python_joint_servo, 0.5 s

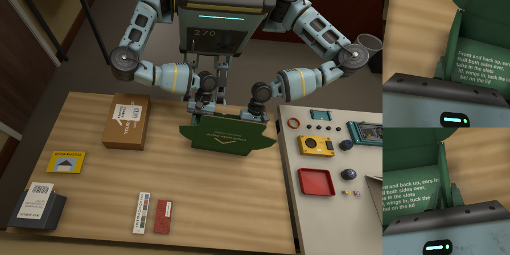R joints 106 20 -106 115 -140 92 -77, 477 -66 41, 56 -13 -82, -6 -99 12, 24. L joints 113 42 -115 121 -144 65 -88, 503 165 27, 55 -6 -83, -11 -99 0, 9. Torso joints 404. Base. Camera 893 -110 805, -48 3 -88, -4 100 5
right.servo_j([1.850, 0.348, -1.843, 2.016, -2.446, 1.600, -1.338])
right.gripper.move(0.024)
left.servo_j([1.968, 0.729, -2.010, 2.110, -2.522, 1.129, -1.530])
left.gripper.move(0.009)
torso.move(0.404)
base.move(0.000, 0.000, 0.000)

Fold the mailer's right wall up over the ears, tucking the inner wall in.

right.servo_j([1.851, 0.335, -1.865, 1.999, -2.457, 1.633, -1.339])
right.gripper.move(0.013)
left.servo_j([1.946, 0.735, -2.019, 2.105, -2.577, 1.127, -1.507])
left.gripper.move(0.004)
